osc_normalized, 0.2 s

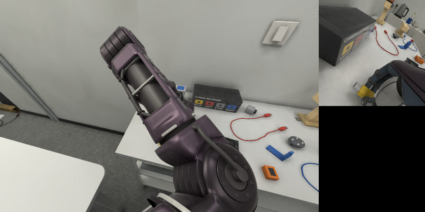R 248 -512 30, 7 -20 -98, -94 -34 0, 12, tips 13 26 104, 20 51 105, 5 50 105, -8 34 52, -17 33 47. Base. Head -54 45. Camera 99 -69 523, 42 -57 -71, -81 -59 0

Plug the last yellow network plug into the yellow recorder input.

[-0.073, -0.039, 0.188, -0.075, -0.028, 0.120, 1.00, 0.001, -0.008, 0.003, 0.000, 0.000, 0.000, 0.001, 0.008, 0.002, 0.000, -0.001, -0.007, -0.002, 0.000, -0.006, 0.000, 0.000, 0.000, 0.000, 0.000]
